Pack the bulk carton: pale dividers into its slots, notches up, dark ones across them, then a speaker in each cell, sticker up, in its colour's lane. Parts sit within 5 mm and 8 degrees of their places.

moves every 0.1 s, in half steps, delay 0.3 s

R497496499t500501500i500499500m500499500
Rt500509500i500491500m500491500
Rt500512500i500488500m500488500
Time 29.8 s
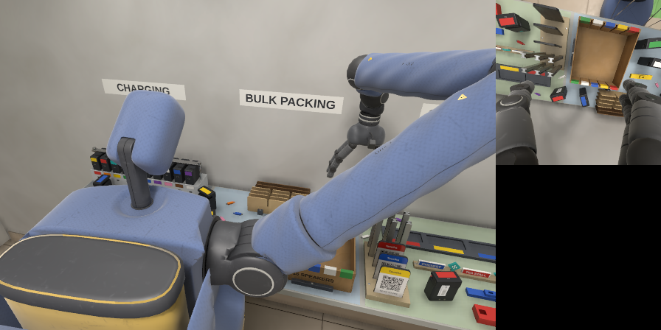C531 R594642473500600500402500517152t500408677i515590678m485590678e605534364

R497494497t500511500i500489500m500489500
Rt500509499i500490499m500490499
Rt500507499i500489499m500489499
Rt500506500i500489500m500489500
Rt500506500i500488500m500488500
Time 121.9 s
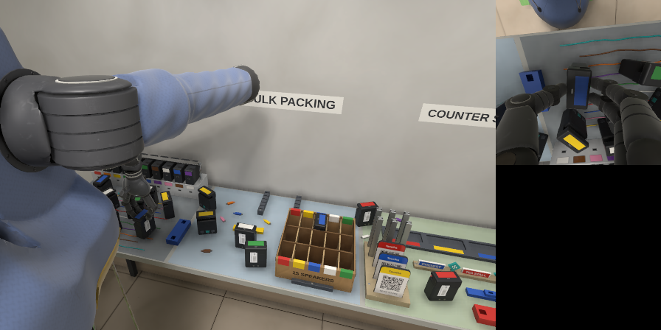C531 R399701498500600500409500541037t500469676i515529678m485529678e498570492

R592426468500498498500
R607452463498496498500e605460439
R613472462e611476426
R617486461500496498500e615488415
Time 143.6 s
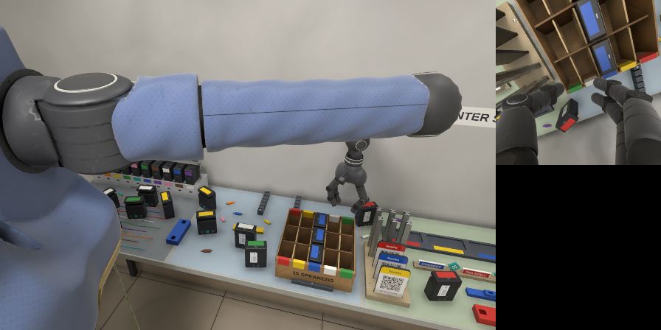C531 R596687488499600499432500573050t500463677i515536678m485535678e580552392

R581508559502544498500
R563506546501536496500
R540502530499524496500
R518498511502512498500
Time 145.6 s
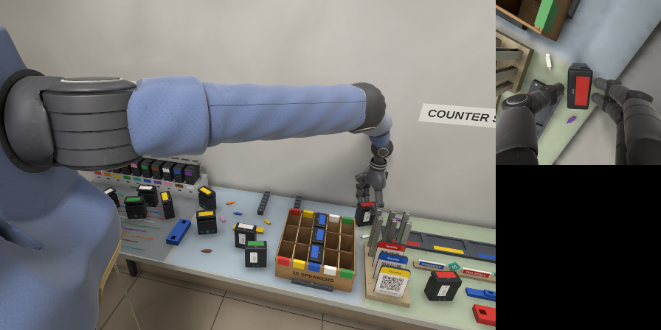C531 R626705510500600500483500599050t500463677i515536678m485535678e566568429

Rt500505500m500495500
Rt500505500i500494500m500495500
Rt500505500i500498500m500495500
Rt500502499i500497499m500498499
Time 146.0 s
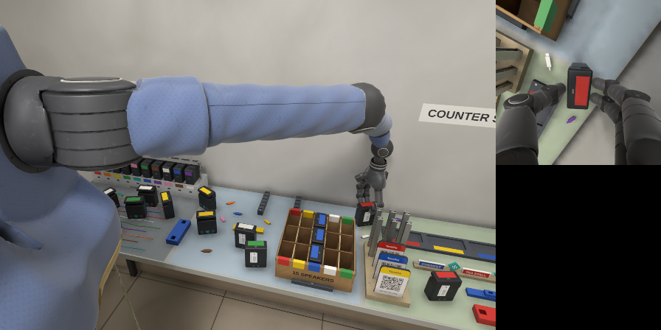C531 R626705510500600500483500598042t500467677i515532678m485532678e566568429

Rt500507498i500494498m500495498
Rt500511496i500490497m500492497
R495490497t500512496m500491497
R495470497t500512497m500491498e492490514
R493444497500498500500i500490498e501474506
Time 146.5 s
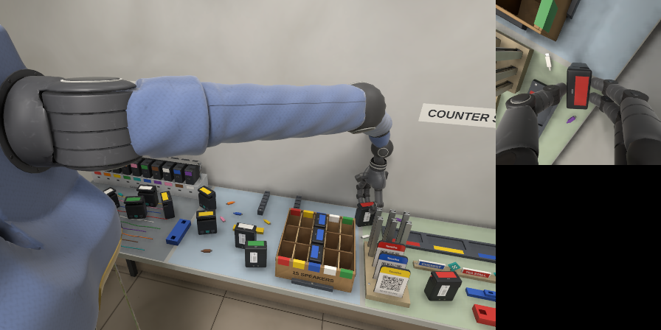C531 R626705510500600500483500598038t500469677i515530678m485530678e566568429

R479410494500492500500
R459390487500484500500
R432392481500472500500
R405414478500462500500
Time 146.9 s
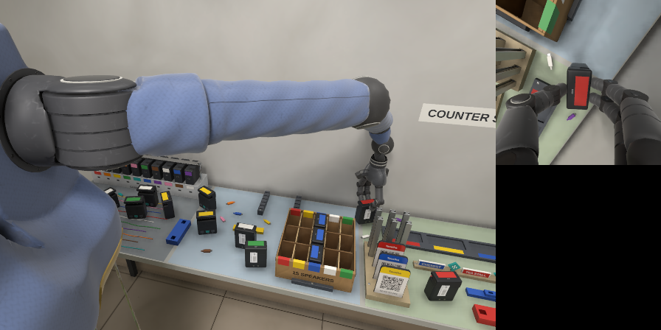C531 R625700510500600500482500598037t500470676i515529678m485529678e568563427

R384444476498454500500
R374468473498448502500e514482461
R370484474498446502500e511488472
R369492472498446502500e506496479
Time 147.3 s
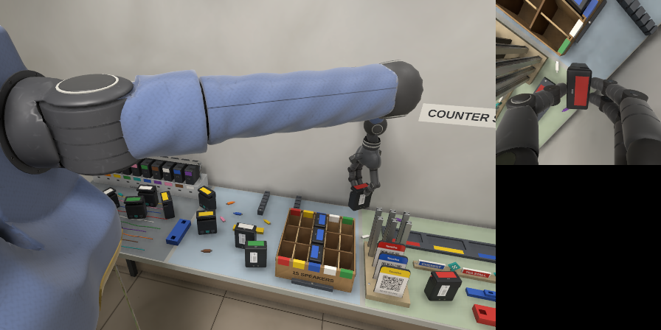C531 R609678507501600501459500591037t500470676i515529678m485529678e577550407

R367498470498446502500e504502485
R369496470498446502500e501500494
R369496470498446502500e502500500
R377496473498450502500e497500509
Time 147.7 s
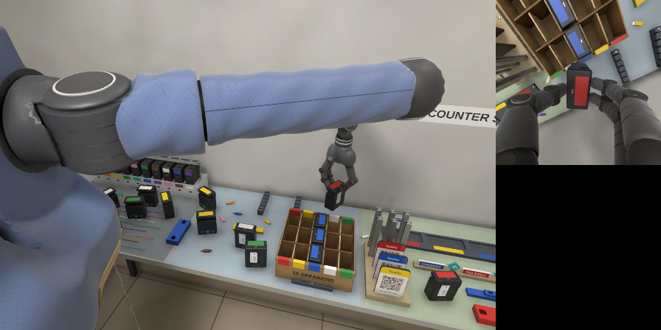C531 R581676501501600501427500568037t500470677i515529678m485529678e579548399

R403496478498460502500e500500510
R432496485500472502500e495500509
R464498492500486502500
R487496496
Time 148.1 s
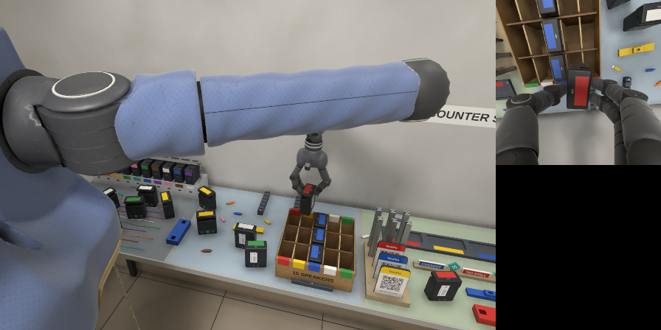C531 R555676496501600500407501536037t500470677i515529678m485529678e579547399

hold
hold
R497516496
R495536497
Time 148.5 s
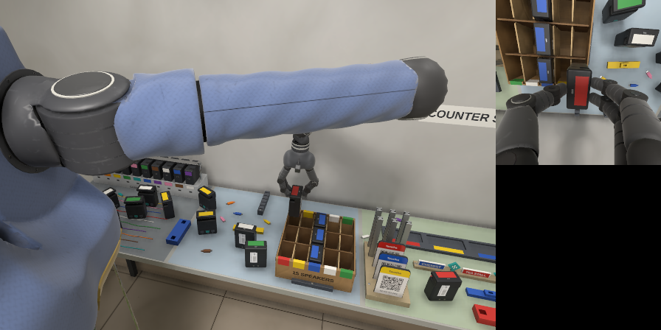C531 R548676495500600500404500527037t500470677i515529678m485529678e579547399

R496544499
R498544498
R500550498
R497556496
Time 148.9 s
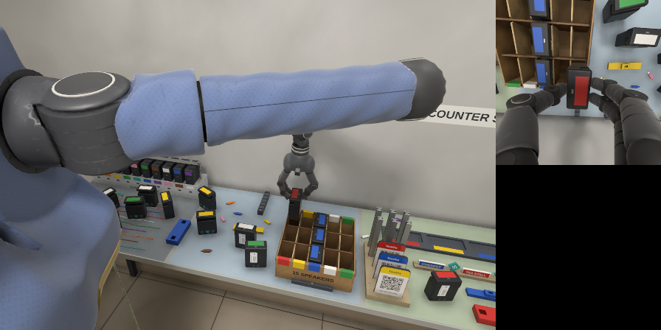C531 R548681495500600500404500527037t500470677i515529678m485529678e578549402

R495558497e491516530
R498552498
R498538498
R497522496
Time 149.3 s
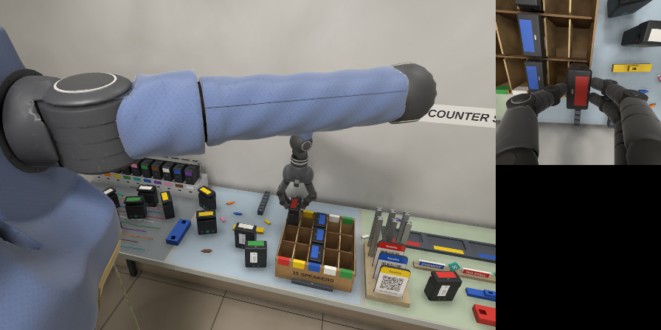C531 R548694495500600500404500527037t500470677i515529678m485529678e577552407

R497508496
hold
hold
hold
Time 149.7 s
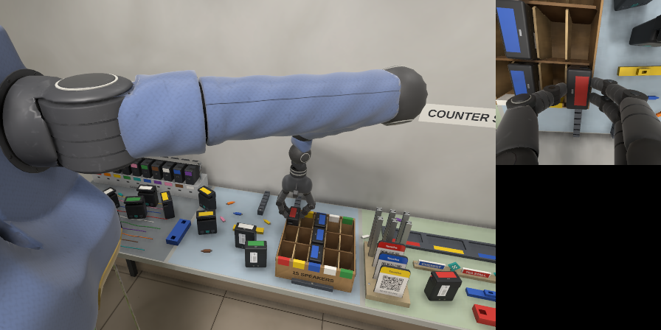C531 R548702495500600500404500527037t500470677i515529678m485529678e576554409

hold
Rt500506498i500495498m500496499
R500494498t500499500i500499500m500499500
R500492498t500498500i500502500m500502500
R498488498t500498500i500503500m500503500
R489472498t500497500i500504500m500504500
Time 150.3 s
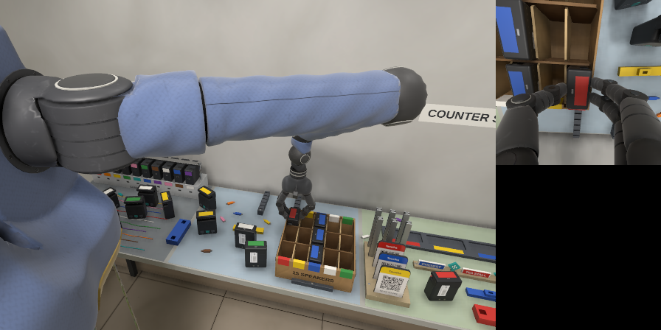C531 R548703495500600500404500527038t500469677i515529678m485530678e576554409

R479454498500498498500t500491500i500510500m500510500
R447444499500490498500t500483500i500517500m500517500
R409444502498484500500t500481500i500520500m500519500e492482526
R385458506498480500500t500486500e484484547
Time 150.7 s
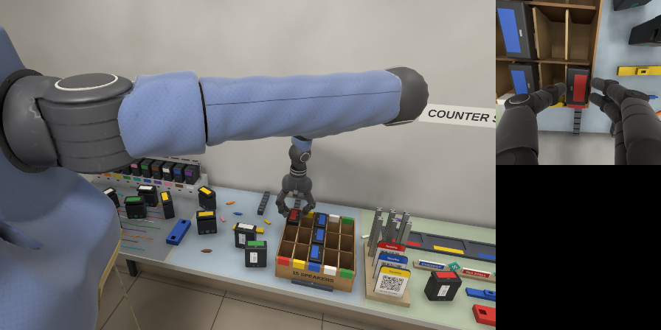C531 R547699495500600501404500527044t500466677i515533679m485533678e577553407

R375476505498478500500e478492561
R371490504498478500500e473502568
R373496504500478500500e466506575
R375498504500478500500e463506578
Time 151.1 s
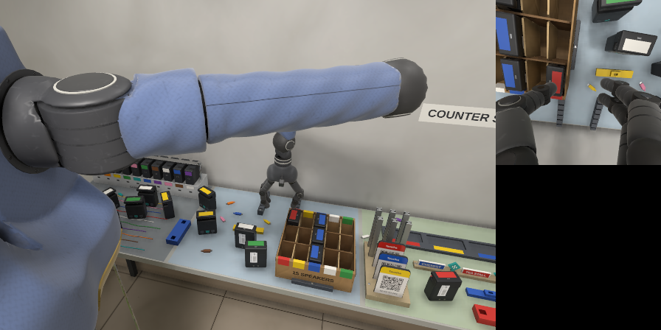C531 R528689496501600500401500515083t500447677i515552679m485552678e574550416

R372498502500478502500e457506581
R370500502498478502500e452504586
R370498502498478502500e444510587
R375498506500478502500e441510583
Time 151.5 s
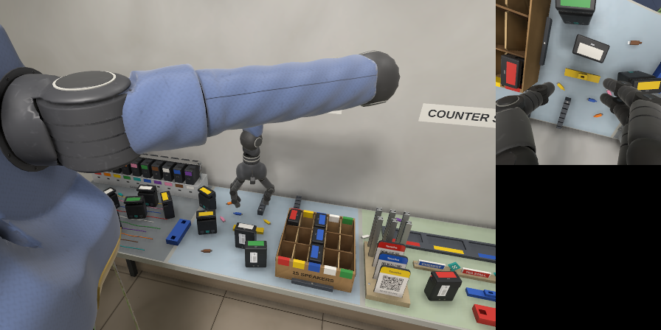C531 R500689498501600500400501498085t500446677i515554679m485553678e565551434

R385502502500480500500e444510577
R409498502500484500500e452506561
R437496501500490502500
R469498497
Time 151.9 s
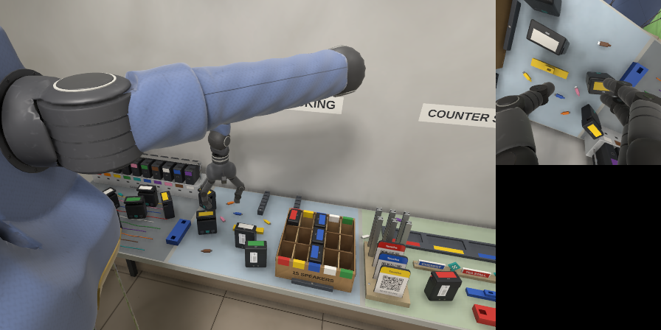C531 R472689499500600500402500481085t500445677i515554679m485553678e552552453

R491496497
hold
hold
R497518505500512500500
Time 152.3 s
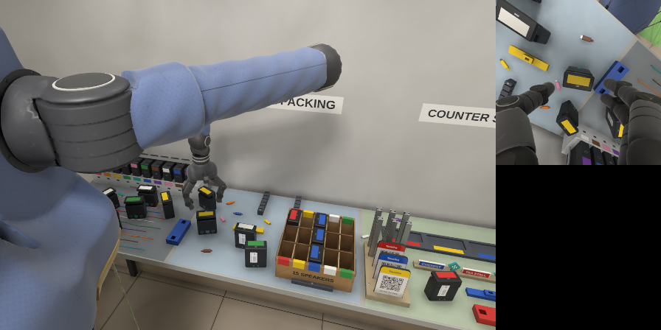C531 R461689500500600500403500475085t500445677i515554679m485553678e547553459

R496538511500522500500
R497554509500518500500
R499558504500508500500
R498550498e491530506
